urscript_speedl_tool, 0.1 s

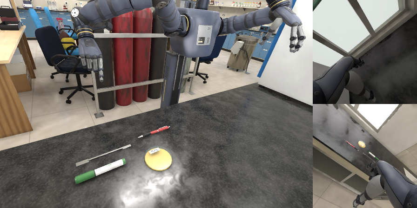R -222 255 615, 0 100 0, 52 0 -85, 72, tips 15 -12 123, 15 105 124, 6 44 75, -10 41 66, -21 39 60. L 492 88 656, 0 100 0, -52 0 85, 96, tips 15 12 123, 21 -106 124, 4 -106 125, -13 -107 122, -28 -104 102. Camera 409, 5 53 85, 100 -9 0

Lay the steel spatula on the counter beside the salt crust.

speedl(in_tool([0.008, 0.001, 0.106, 0.00, 0.00, 0.00]), a=5) # right
rq_move(65) # right
set_thumb([0.000, 0.000, 0.000]) # right
set_index([0.000, 0.000, 0.000]) # right
set_middle([0.000, 0.000, 0.000]) # right
set_ring([0.000, 0.000, 0.000]) # right
set_little([0.000, 0.000, 0.000]) # right
speedl(in_tool([0.003, 0.010, 0.101, 0.00, 0.00, 0.00]), a=5) # left
rq_move(0) # left
set_thumb([0.000, 0.000, 0.000]) # left
set_index([0.000, 0.000, 0.000]) # left
set_middle([0.000, 0.000, 0.000]) # left
set_ring([0.000, 0.000, 0.000]) # left
set_little([0.000, 0.000, 0.000]) # left
